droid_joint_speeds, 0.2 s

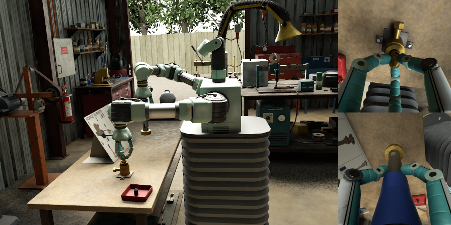R joints 110 45 -92 112 -112 118 74, 441 -213 264, 0 0 -100, -69 73 1, 24, tips 0 -19 144, 18 10 144, -17 10 144. L joints 94 19 -101 94 -116 95 -4, 499 47 102, -1 0 -100, 65 -76 -1, 11, tips 0 14 146, 11 -9 145, -12 -5 146. Torso joints 407. Base. Camera 22 1475 653, 16 -96 -22, -99 -15 -5

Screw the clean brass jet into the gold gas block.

[0.00, 0.00, 0.00, -0.01, 0.00, 0.00, -0.01, 0.93, 0.000, 0.000, 0.000, 0.000, 0.000, 0.000, 0.000, 0.000, 0.000, 0.13, -0.03, -0.20, -0.02, 0.25, -0.25, -2.03, 1.00, 0.000, 0.000, 0.000, 0.000, 0.000, 0.000, 0.003, -0.003, -0.005, 0.000, 0.000, 0.000, 0.00]
